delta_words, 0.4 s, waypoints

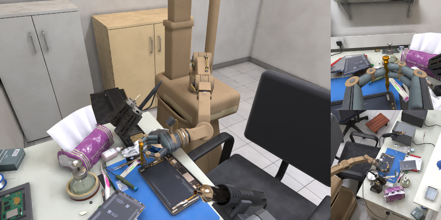R -74 492 518, -90 -1 -44, -44 0 90, 2, tips 0 -7 107, 10 9 110, -10 9 110. Camera 1337, 0 55 83, 100 0 0

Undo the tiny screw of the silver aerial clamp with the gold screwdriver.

R left 1 down 1 ccw 7 tipleft 1 close 2t500515484i500488494m500488494
